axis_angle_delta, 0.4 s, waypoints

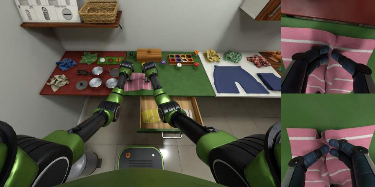R 725 -58 816, 0 0 -100, -100 0 0, 0, tips 0 -6 141, 12 10 145, -12 10 145. L 730 99 816, -2 0 -100, 100 2 -2, 4, tips 0 15 144, 12 -6 146, -12 -6 146. Base. Head 0 57. Camera 102 0 1565, 54 0 -84, 0 -100 0

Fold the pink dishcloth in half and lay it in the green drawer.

right position: -0.1 -0.1 -0.6; rotation: -0.32 -0.93 -0.19 0.4; thumb: 0.0 1.5 -0.7; index: 0.0 -1.3 -0.5; middle: 0.0 -1.7 -0.7
left position: 0.0 0.0 0.6; rotation: 0.00 1.00 0.00 3.0; gripper: 1.0; thumb: 0.0 0.4 0.1; index: 0.0 -0.2 0.1; middle: 0.0 -0.2 0.1
base: 0.0 0.0 0.0
